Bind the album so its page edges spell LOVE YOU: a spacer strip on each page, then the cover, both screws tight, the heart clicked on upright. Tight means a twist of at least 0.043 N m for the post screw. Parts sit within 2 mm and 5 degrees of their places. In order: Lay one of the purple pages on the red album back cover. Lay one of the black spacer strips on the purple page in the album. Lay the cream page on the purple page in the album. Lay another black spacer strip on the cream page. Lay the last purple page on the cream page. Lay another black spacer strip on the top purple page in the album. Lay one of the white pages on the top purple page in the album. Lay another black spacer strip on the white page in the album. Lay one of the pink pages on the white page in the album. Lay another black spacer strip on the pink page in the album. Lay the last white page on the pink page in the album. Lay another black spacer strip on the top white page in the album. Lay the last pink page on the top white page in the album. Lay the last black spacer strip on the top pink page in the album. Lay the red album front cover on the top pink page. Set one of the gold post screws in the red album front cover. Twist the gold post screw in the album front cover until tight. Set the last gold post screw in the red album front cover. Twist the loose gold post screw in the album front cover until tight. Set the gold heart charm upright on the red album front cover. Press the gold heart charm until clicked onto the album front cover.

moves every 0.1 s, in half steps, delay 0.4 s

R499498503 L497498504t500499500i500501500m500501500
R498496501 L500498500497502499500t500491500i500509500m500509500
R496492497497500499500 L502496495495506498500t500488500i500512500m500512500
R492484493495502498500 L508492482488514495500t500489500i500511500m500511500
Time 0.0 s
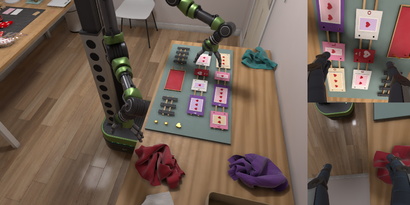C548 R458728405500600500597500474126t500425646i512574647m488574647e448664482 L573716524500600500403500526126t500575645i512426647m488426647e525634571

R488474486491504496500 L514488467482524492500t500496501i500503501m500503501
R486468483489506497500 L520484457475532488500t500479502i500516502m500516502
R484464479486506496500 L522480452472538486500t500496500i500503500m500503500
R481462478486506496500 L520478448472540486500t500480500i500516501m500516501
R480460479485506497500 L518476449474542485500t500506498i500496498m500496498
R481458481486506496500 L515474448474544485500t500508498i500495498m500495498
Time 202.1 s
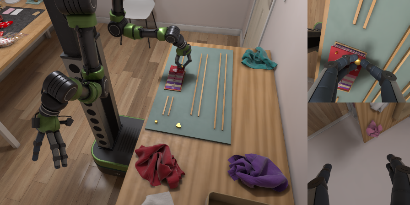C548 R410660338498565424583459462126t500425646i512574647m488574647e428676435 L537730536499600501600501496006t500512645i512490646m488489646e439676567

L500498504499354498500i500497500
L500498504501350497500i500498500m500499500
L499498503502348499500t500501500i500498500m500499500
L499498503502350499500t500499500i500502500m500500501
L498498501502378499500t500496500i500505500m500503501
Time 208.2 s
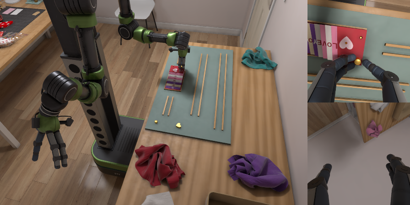C548 R410660338498565424583459462126t500425646i512574647m488574647e428676435 L537730536501600500515500599014t500516646i512486647m488485647e456678560

L500502500500618500500t500495497i500506498m500505497
L500500500500640500500t500492496i500509497m500506497
L500500500502648499500m500506497
L500498500502652499500t500491496
L500498500501648497500m500507497
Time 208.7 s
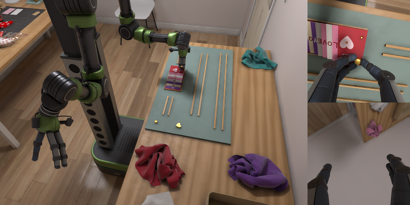C548 R410660338498565424583459462126t500425646i512574647m488574647e428676435 L537730536500600500526500597007t500513646i512487647m488490648e457677560

L500498500499644498500t500490496
L500498500498618496500t500495498i500503499m500503499
L500496500498580496500t500500501i500500501m500499500
L501496502498522496500t500502500i500498500m500498500
L499498503499460498500t500503500i500498500m500497500
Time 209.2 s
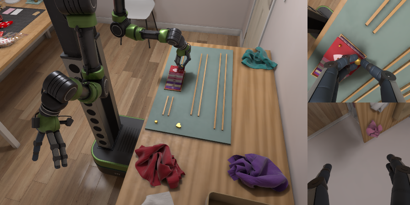C548 R410660338498565424583459462126t500425646i512574647m488574647e428676435 L537731536498600501596501529005t500512645i512490646m488491646e444677566

L500500504499408498500t500504499i500497499m500497500
L500500504499376498500t500505500i500495500m500494500
L500498504499360498500
L500498504501352497500t500502500i500497500
L500498504501348497500
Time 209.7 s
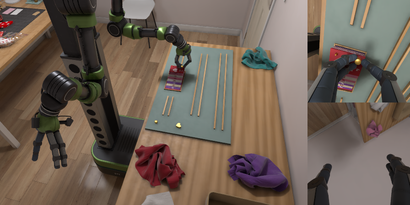C548 R409660338498565424583459462126t500425646i512574647m488574647e428676435 L537730536499600500600501500010t500515646i512487647m488488647e439676567

L499498503502348499500
L497498504502362499500t500495500i500505500m500505500
L496498502501400502500
L497500504501440502500t500495500i500505500m500505500
Lt500495500i500506500m500506500
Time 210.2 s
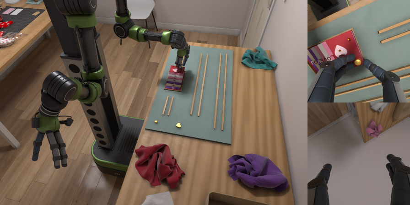C548 R410660338498565424583459462126t500425646i512574647m488574647e428676435 L537731536500600499557500582019t500519646i512483647m488482647e449677564

Lt500495500i500501500m500505500
Lt500499500m500503500
Lt500497498i500504498m500503498
L498500501t500493497i500507497m500505497
L498500501500502500500t500493497
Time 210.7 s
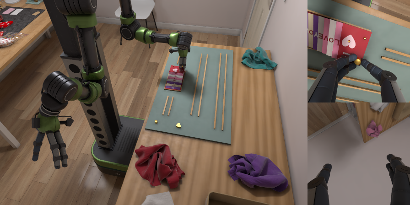C548 R410660338498565424583459462126t500425646i512574647m488574647e428676435 L536730536500600500505500600008t500513646i512488647m488488647e459677559

L498498501500534500500m500505498
L501498502500578500500
L501498502500618500500
L500498500500640500500t500493497i500506498
L500498500499648498500t500492497i500507498m500506498
L500498500499650498500t500491496
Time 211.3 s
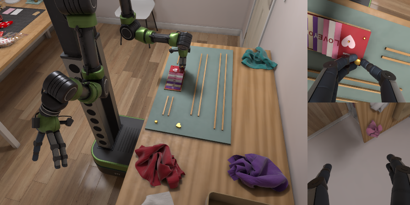C548 R410660338498565424583459462126t500425646i512574647m488574647e428676435 L537731536500600500512500599006t500512645i512489646m488490646e459677559

L500498500499648498500i500508497m500507497
L500498500500644496500
L500498500500618496500t500495499i500504499m500503499
L500496500500580496500t500500501i500499500m500500501
L499496503498522496500t500501500i500498500m500498500
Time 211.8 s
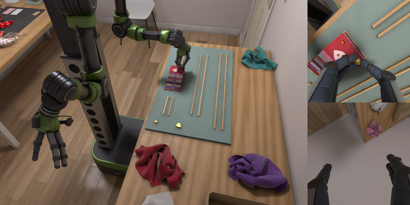C548 R410660338498565424583459462126t500425646i512574647m488574647e428676435 L537731536498600500588502547005t500512645i512489647m488490646e446677565

L499498503497458499500t500503500i500497500m500497500
L498500505497408499500t500504499i500497499m500496499
L500500504500374500500t500505500i500495500m500494500
L500498504501360497500m500496500
L500498504501352497500t500502500
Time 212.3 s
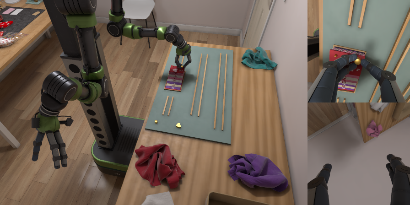C548 R409660338498565424583459462126t500425646i512574647m488574647e428676435 L537730536500600501599500489008t500514646i512488647m488488647e438676567

L499498503501350497500m500499500
L499498503502348499500
L497498504500360500500t500495500i500505500m500505500
L497498504501398502500m500505500
L497500504501440502500t500495500i500505500m500505500
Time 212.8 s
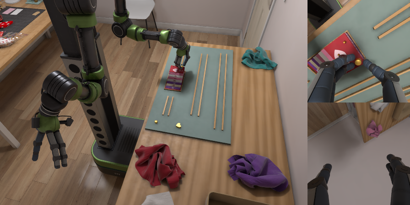C548 R409660338498565424583459462126t500425646i512574647m488574647e428676435 L536730536500600499573500569019t500519646i512483647m488483647e446677565

Lt500495500i500506500m500505500
L498500501501506502500t500495500i500501500m500505500
L499500503500554500500t500499500i500501500m500501500
L501500502500600500500t500496498i500504498m500503498
L500500500500632500500t500492496i500507497m500505497
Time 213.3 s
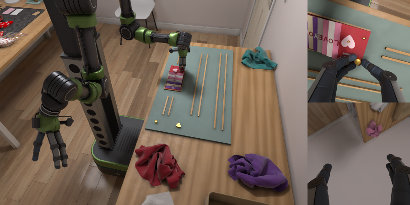C548 R410660338498565424583459462126t500425646i512574647m488574647e428676435 L536730536501600500506500600009t500514646i512487647m488487647e458677559

L500500500500644500500t500490495i500509496m500507497
L500500500500648500500
L500498500499650498500i500507497
L499498498499646498500i500506498
L499498498500636496500t500493497i500505498m500504498
